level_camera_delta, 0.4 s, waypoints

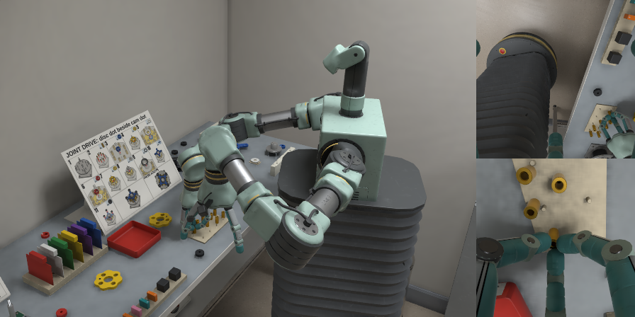R -129 968 1357, -1 100 1, 32 1 -95, 6, tips 0 -13 143, 8 5 142, -9 5 143. L -40 737 1012, -1 100 0, -98 -1 -17, 142, tips 0 82 147, 71 -41 147, -71 -41 147. Base. Camera 1004, 1 47 88, 100 -1 0

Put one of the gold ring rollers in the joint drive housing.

R501507500500500500516t500494504i508505505m492505504 L499501500500500500500
